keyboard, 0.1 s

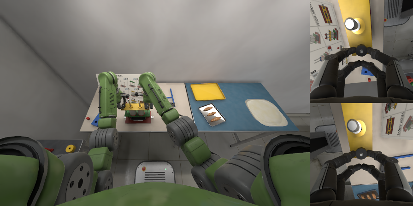R -38 639 410, 0 100 0, 6 0 100, 22, tips 18 -19 146, 18 19 146, -18 6 142, -18 -7 142. L -248 640 414, 1 100 0, -17 0 -99, 22, tips 19 19 146, 18 -19 146, -18 -5 143, -18 5 143. Base. Camera 1675, 0 83 56, 100 0 0

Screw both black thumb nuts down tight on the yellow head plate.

R> x15 thumb 0 2 -1 index 0 -2 -1 middle 0 -2 -1 ring 0 3 -1 L> x15
